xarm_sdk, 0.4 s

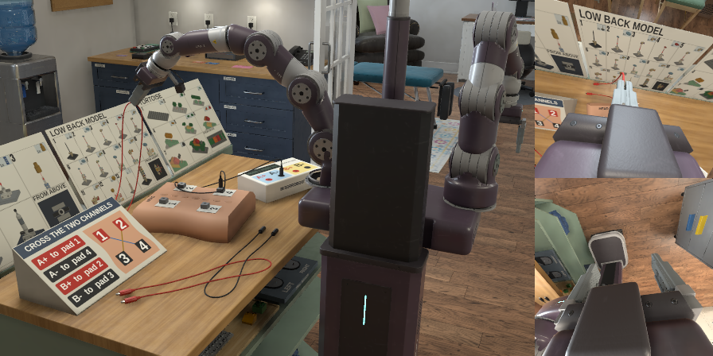R 344 -227 1054, 0 0 -100, 0 -100 0, 94. L 36 798 1156, -2 64 -77, 100 -1 -3, 2. Base. Camera -1510 -311 1600, 86 37 -35, 40 -92 0
right.set_servo_cartesian([344.4, -227.3, 1053.9, 179.9, 0.1, 0.0])
right.set_gripper_position(850)
left.set_servo_cartesian([35.6, 797.6, 1155.9, -177.6, -39.5, 87.7])
left.set_gripper_position(18)
base.move(0.0, 0.0, 0.0)

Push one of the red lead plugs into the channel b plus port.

right.set_servo_cartesian([344.0, -227.1, 1054.0, 180.0, 0.1, 0.0])
left.set_servo_cartesian([-36.9, 795.2, 1188.6, -173.8, -45.5, 89.8])
left.set_gripper_position(2)
base.move(0.1, 0.1, 0.0)
